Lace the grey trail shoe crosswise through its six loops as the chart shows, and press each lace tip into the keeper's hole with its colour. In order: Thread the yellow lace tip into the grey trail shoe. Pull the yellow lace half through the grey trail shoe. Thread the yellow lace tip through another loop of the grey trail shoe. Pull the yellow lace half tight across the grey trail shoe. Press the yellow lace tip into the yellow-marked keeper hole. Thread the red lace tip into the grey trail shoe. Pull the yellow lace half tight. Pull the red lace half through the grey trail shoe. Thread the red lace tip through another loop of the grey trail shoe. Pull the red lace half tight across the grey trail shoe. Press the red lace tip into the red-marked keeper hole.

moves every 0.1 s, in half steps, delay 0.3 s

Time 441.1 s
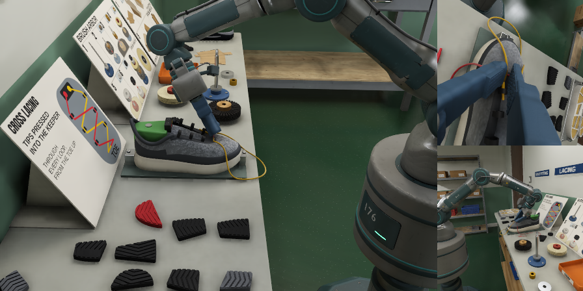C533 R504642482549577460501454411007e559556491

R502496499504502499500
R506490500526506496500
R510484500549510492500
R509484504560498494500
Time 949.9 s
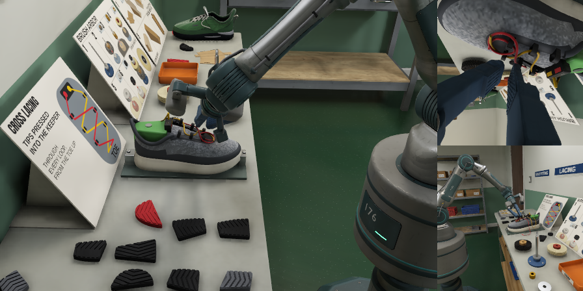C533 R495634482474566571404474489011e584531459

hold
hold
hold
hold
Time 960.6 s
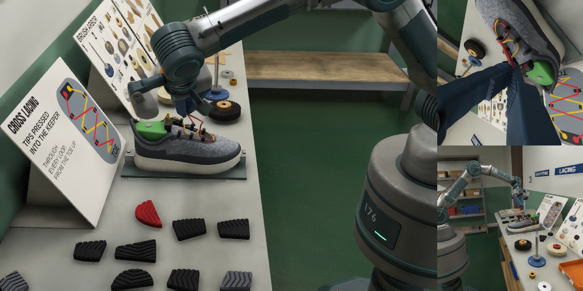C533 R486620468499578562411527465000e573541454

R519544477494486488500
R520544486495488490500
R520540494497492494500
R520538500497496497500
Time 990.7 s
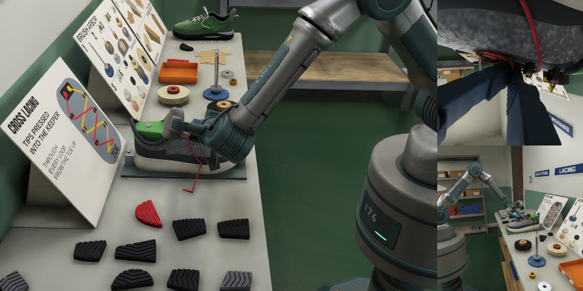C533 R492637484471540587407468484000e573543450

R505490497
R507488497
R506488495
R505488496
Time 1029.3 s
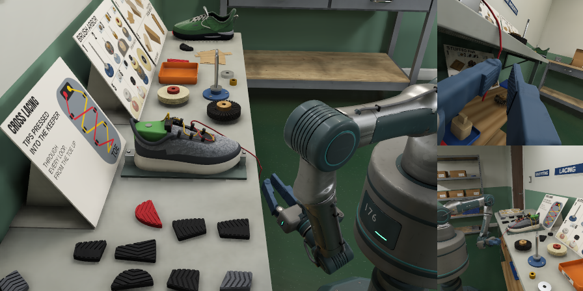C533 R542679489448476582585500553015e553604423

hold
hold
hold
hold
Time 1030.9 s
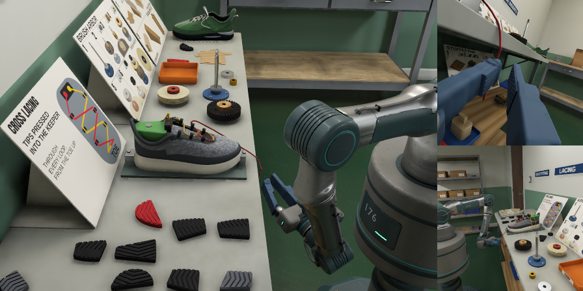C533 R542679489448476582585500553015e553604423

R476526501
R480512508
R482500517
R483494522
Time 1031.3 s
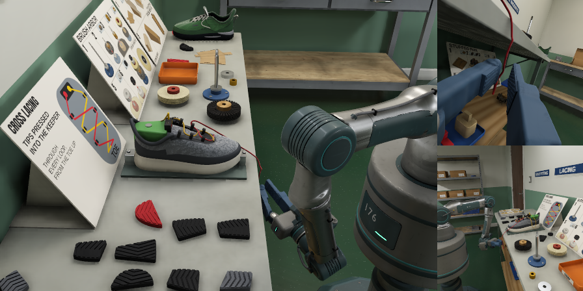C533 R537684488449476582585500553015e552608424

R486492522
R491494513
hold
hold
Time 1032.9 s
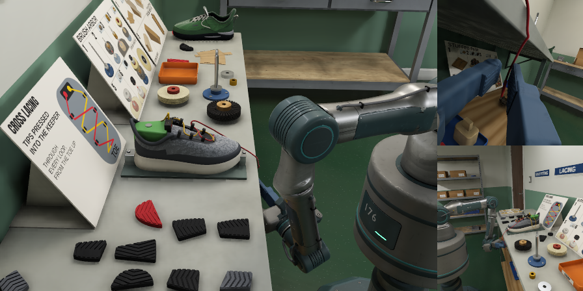C533 R530685494448476582585500553015e547608434

hold
hold
R508500496
R513502492
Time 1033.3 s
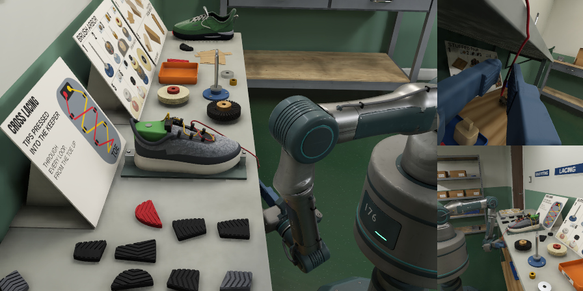C533 R530685494448476582585500553015e547608434

R516500494
R516500498
hold
hold
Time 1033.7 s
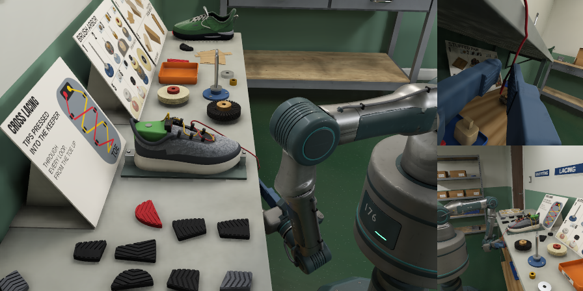C533 R531685493448476582585500553015e547609433

hold
hold
hold
hold
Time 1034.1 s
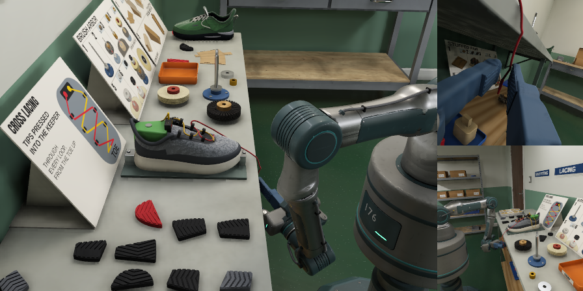C533 R533686493448476582585500553015e548609431

hold
hold
hold
hold
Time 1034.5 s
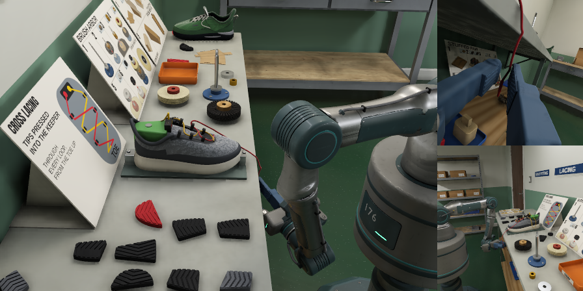C533 R533686493448476582585500553015e548609431

hold
hold
hold
R499496502
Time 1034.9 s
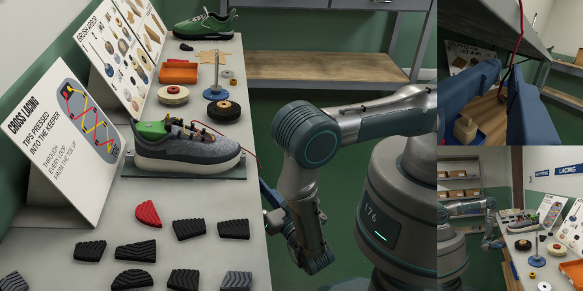C533 R533686493448476582585500553015e548609431

R496494502
hold
hold
hold
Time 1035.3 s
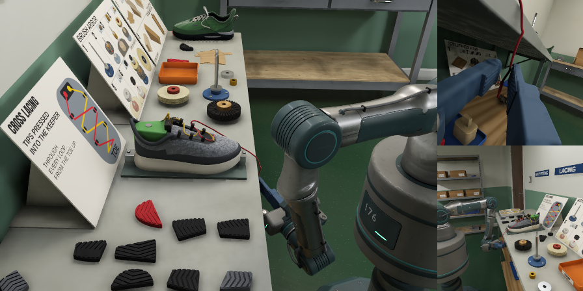C533 R532686493448476582585500553015e548609432

hold
hold
hold
hold
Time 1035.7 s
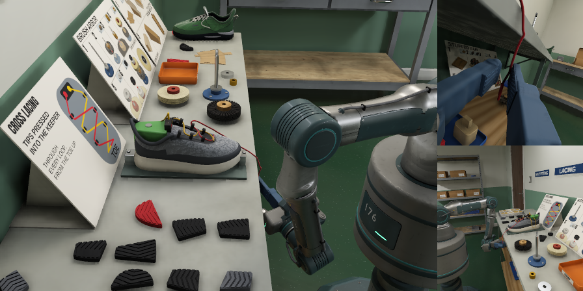C533 R532685493448476582585500553015e547608432

hold
hold
hold
hold
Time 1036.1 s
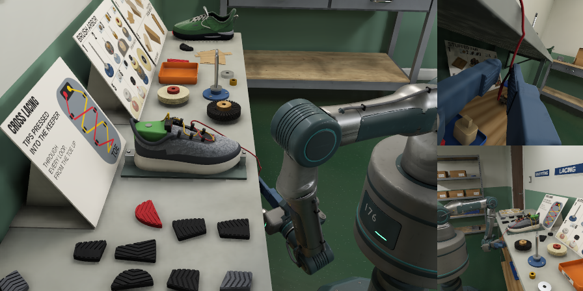C533 R532685493448476582585500553015e547608432

hold
hold
hold
hold
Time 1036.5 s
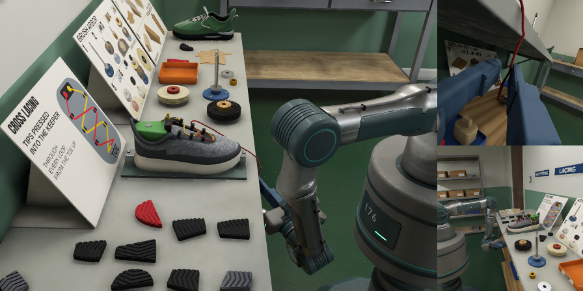C533 R532685493448476582585500553015e547609432

hold
hold
hold
R500500500
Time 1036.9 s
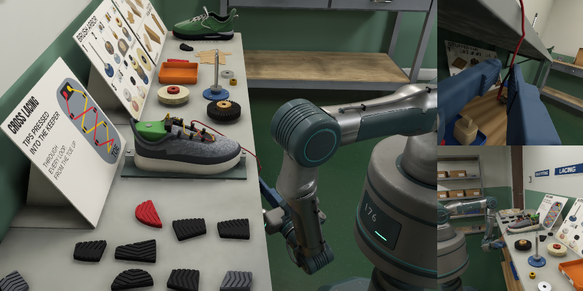C533 R532685493448476582585500553015e547609432

hold
R500500500
hold
hold
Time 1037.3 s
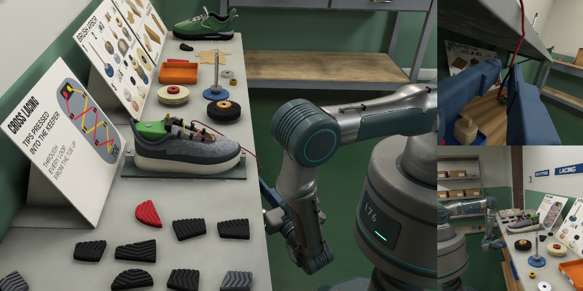C533 R532685493448476582585500553015e547609432

R502498501
R502498501500500500491
hold
hold
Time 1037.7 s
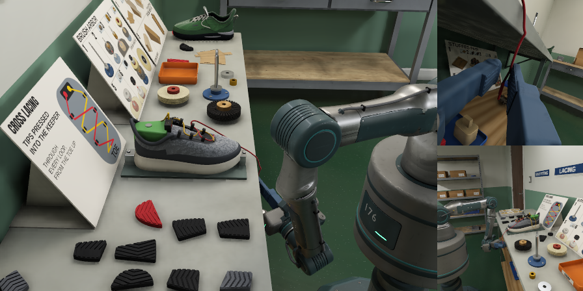C533 R532686493448476582585500553015e547609432

hold
hold
hold
hold
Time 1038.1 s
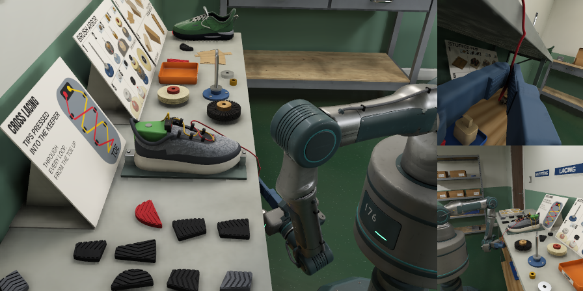C533 R532686493448476582585500553003e547609432

R502498501500500500503
hold
hold
R504498498
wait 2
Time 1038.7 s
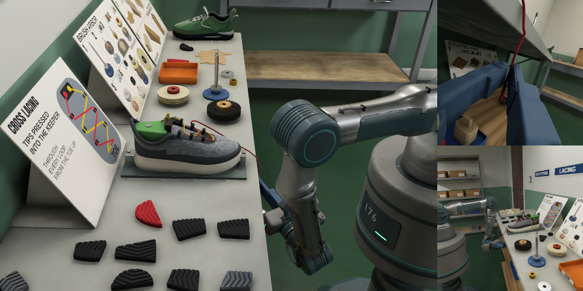C533 R532686493448476582585500553008e547609432

hold
hold
hold
hold
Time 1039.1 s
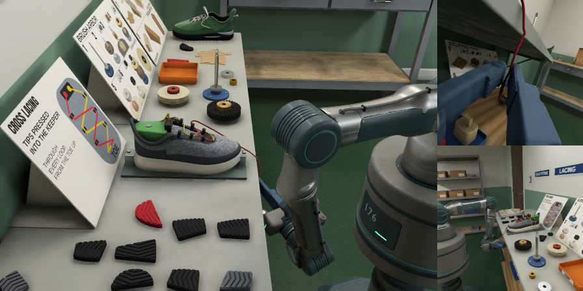C533 R532686493448476582585500553008e548609432

hold
hold
hold
R500498500500500500505
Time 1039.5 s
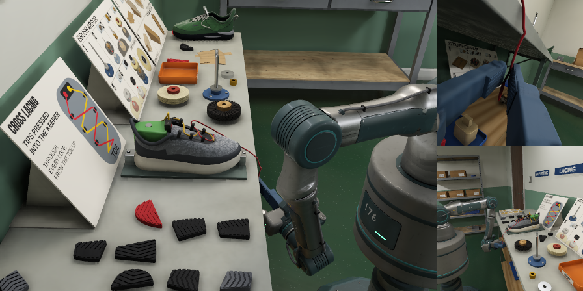C533 R532686493448476582585500553008e548609432

hold
R503498499
hold
R502498501498498503500
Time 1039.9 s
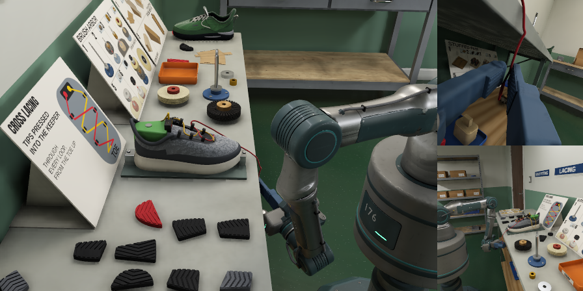C533 R532686493448476582585500553008e548609432

R502498501493496510500
R501498498491496516500
R501496499489496517500
R502496499491496515500
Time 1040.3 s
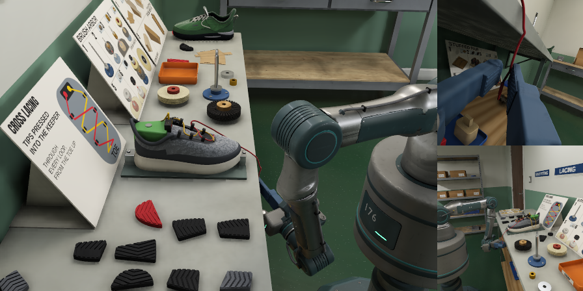C533 R532686493448476582584501554013e548609431

hold
hold
hold
hold
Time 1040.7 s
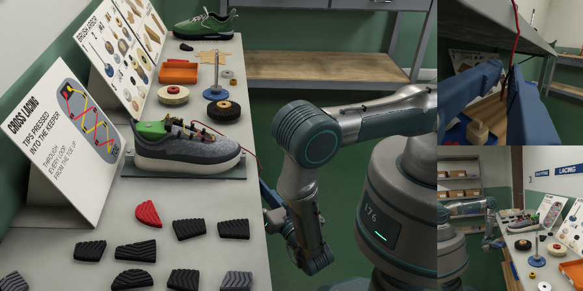C533 R532686492448476582582514556013e548609431

hold
R501498497
R502498495
R500498496
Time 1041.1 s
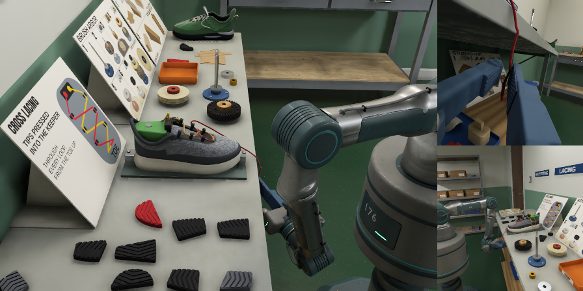C533 R532686492448476582582515556013e548609431

hold
hold
R503498501
hold
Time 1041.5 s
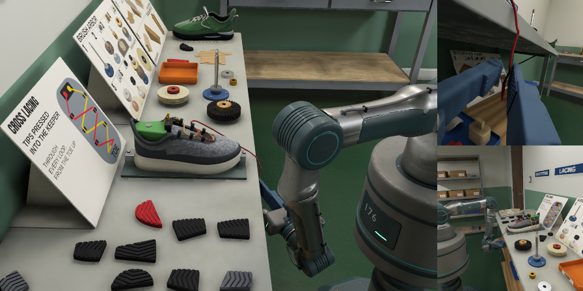C533 R532686491448476582582515556013e548609430

hold
hold
R506498504
R508500508
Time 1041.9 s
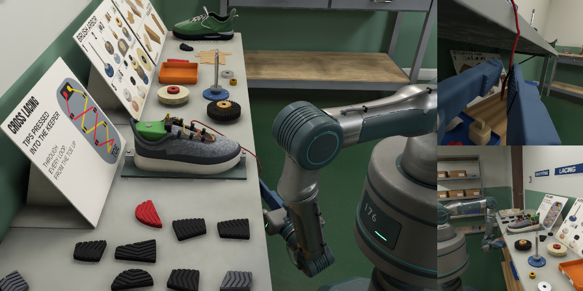C533 R532686491448476582582515556013e548609430

R507500506
R503498503
hold
hold
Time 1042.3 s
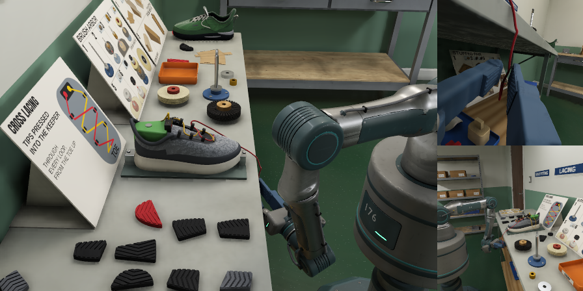C533 R533686492448476582582515556013e548609431

hold
hold
hold
hold
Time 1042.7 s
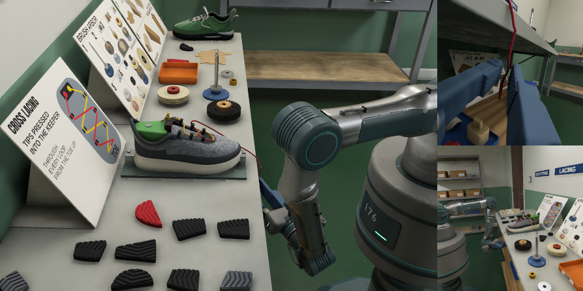C533 R533686492448476582582515556013e548609431

hold
R501498497
R500498496
hold
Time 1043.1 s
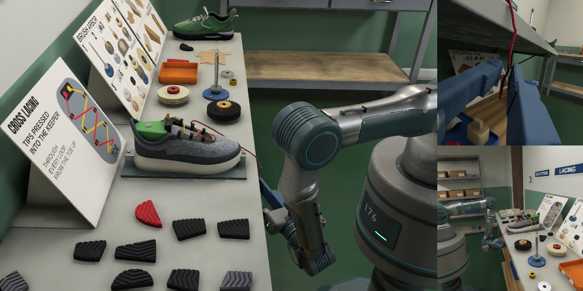C533 R533686492448476582582515556013e548609431

hold
hold
hold
hold
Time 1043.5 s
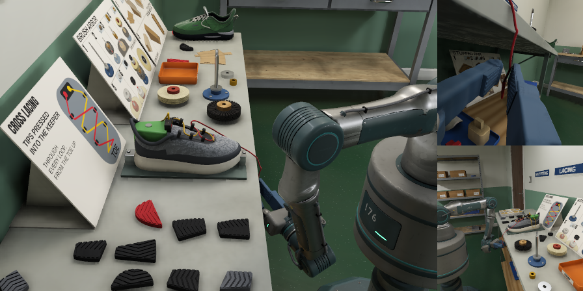C533 R533686492448476582582515556013e548609430

hold
hold
hold
hold
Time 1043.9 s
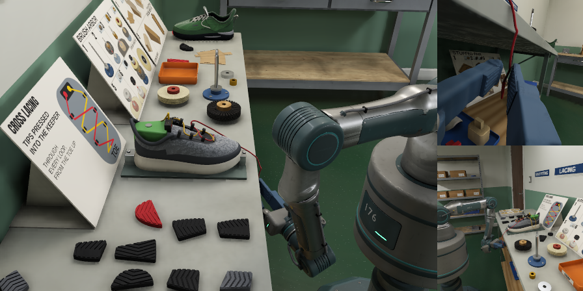C533 R533686492448476582582515556013e548609430

hold
hold
R503498501500500500493
hold
